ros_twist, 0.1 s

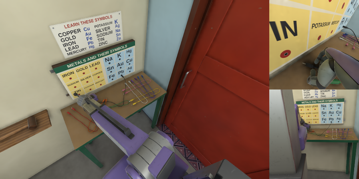R 731 -41 12, 40 17 -90, 25 -96 -7, 7, tips 17 29 104, 18 66 105, 7 36 87, -9 31 78, -18 32 70. Base. Camera 13 117 855, 48 -46 -74, -69 -72 0

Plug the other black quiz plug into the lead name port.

twist: {linear: {x: 0.023, y: -0.001, z: -0.055}, angular: {x: 0.00, y: 0.00, z: 0.00}}
gripper: {position: 0.007}
thumb: {thumb_x: 0.000, thumb_y: 0.000, thumb_z: 0.000}
index: {index_x: 0.000, index_y: 0.000, index_z: 0.000}
middle: {middle_x: 0.000, middle_y: 0.000, middle_z: 0.000}
ring: {ring_x: 0.000, ring_y: 0.000, ring_z: 0.000}
little: {little_x: 0.000, little_y: 0.000, little_z: 0.000}
cmd_vel: {linear: {x: 0.000, y: 0.000}, angular: {z: 0.00}}
